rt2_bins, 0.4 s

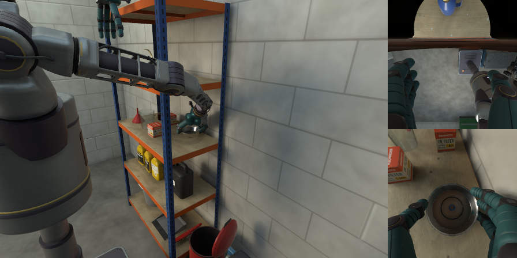R 903 252 1014, 16 66 -74, 98 -18 5, 141, tips 0 -85 232, 37 62 235, 0 84 234, -37 73 235. L 494 428 1645, 0 0 -100, 0 -100 0, 202, tips 0 120 232, 37 -117 234, 0 -117 234, -37 -117 234. Camera 72 -907 1576, 56 74 -37, 80 -60 0

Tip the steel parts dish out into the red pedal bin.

0 127 123 128 128 128 130 96 128 128 128 128 128 128 128 128 128 128 128 128 126 128 128 128 128 128 0 128 128 128 128 128 128 128 128 128 128 128 128
